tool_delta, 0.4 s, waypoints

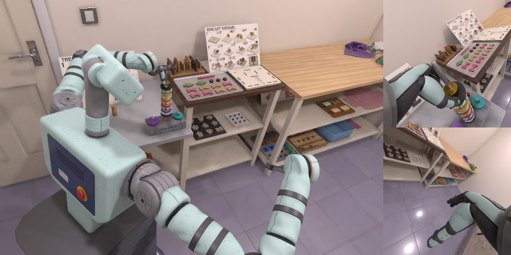R 380 675 517, 0 100 0, 63 0 78, 81, tips 13 -10 103, 18 89 104, 3 90 105. L -76 650 1074, 37 93 5, 5 3 -100, 26, tips 13 -12 105, 13 -66 105, 6 -36 62. Base. Camera 942, 5 65 75, 100 -8 0

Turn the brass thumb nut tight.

R500500500500500500500t500500500i500500500 L500500500500500500492t500494500i500506500m500500500 B500500500
